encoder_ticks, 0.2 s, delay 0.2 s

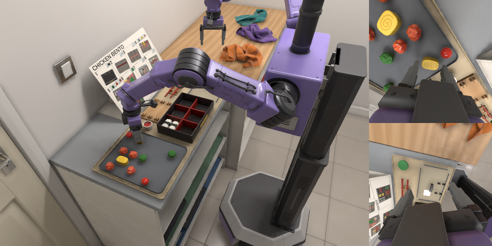R joints 159 39 25 109 110 84 -103, 464 -260 217, 0 0 -100, -93 -37 0, 94. L joints 128 21 11 82 -12 -59 64, 575 310 50, 0 0 -100, 63 -78 0, 57. Torso joints 739. Base. Camera 34 916 850, 34 -64 -69, -90 -43 -4
3853,2490,2330,3290,3295,3008,874,94,3509,2281,2175,2979,1906,1379,2778,57,739,0,0,2048

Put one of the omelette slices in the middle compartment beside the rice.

3854,2491,2330,3291,3295,3008,874,94,3476,2281,2175,2970,1899,1408,2765,57,739,0,0,2048
